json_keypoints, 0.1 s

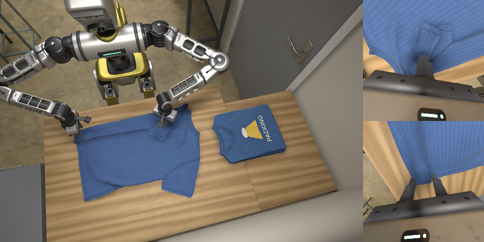R 314 -255 102, 6 0 -100, 100 1 6, 42. L 353 176 88, 10 -3 -99, -61 -79 -4, 0. Base. Camera 804 125 1223, -36 11 -93, 22 97 3
{"right": {"points": [306.0, -254.8, 221.4, 282.6, -255.0, 99.6, 344.5, -254.5, 103.6]}, "left": {"points": [341.0, 179.2, 207.0, 347.2, 168.0, 87.2, 359.4, 183.9, 88.0]}, "base": [0.0, 0.0, 0.000]}

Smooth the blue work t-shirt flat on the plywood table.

{"right": {"points": [306.2, -252.5, 222.3, 285.2, -253.3, 100.5, 344.1, -252.9, 104.7]}, "left": {"points": [352.0, 153.0, 204.9, 357.0, 139.7, 85.3, 371.0, 154.5, 86.0]}, "base": [-0.1, 0.0, 0.000]}
